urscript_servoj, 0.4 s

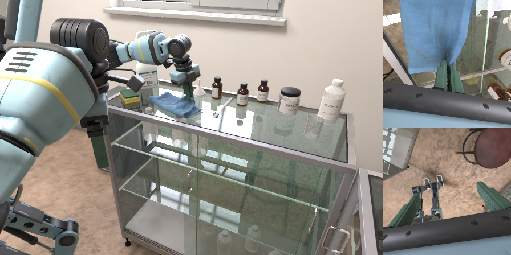R joints 158 65 -87 116 -56 115 -120, 360 -319 1148, 0 1 -100, 0 -100 -1, 110. L joints 130 16 -87 55 88 -93 152, 681 143 1021, 18 0 -98, 91 39 16, 4. Torso joints 376. Camera 406 -809 1453, 25 83 -50, 96 -28 0
servoj([2.7530, 1.1352, -1.5224, 2.0318, -0.9806, 2.0011, -2.1029]) # right
rq_move(0) # right
servoj([2.2606, 0.2760, -1.5117, 0.9570, 1.5379, -1.6156, 2.6511]) # left
rq_move(246) # left
set_torso([0.376])

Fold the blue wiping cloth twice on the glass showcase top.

servoj([2.2808, 0.2565, -1.4990, 0.8734, 1.5304, -1.6380, 2.5861]) # left
rq_move(255) # left
